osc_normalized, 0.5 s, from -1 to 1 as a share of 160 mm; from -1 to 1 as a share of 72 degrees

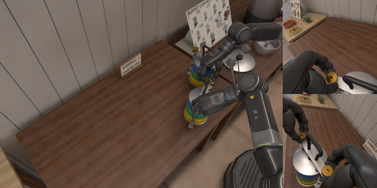R 611 89 190, -23 25 -94, 75 66 -1, 22, tips 15 28 124, 24 65 125, 6 65 125, -10 40 63, -21 40 57. L 585 232 190, 27 -20 -94, -60 -80 0, 21, tips 16 -27 125, 24 -63 125, 6 -64 125, -9 -40 63, -21 -40 56. Base. Camera 507 728 883, 35 -47 -81, -81 -58 -1

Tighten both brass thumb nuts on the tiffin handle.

[-0.011, 0.006, 0.003, -0.002, -0.003, -0.522, 0.87, -0.001, 0.010, -0.001, -0.001, -0.006, 0.000, 0.005, -0.007, -0.002, 0.001, -0.001, -0.024, -0.001, 0.008, -0.013, 0.008, 0.007, 0.006, -0.002, -0.007, -0.523, 0.86, 0.001, -0.006, -0.007, 0.000, 0.000, 0.000, 0.001, 0.009, -0.002, 0.001, 0.001, -0.025, 0.002, -0.002, -0.017, 0.000, 0.000, 0.000]
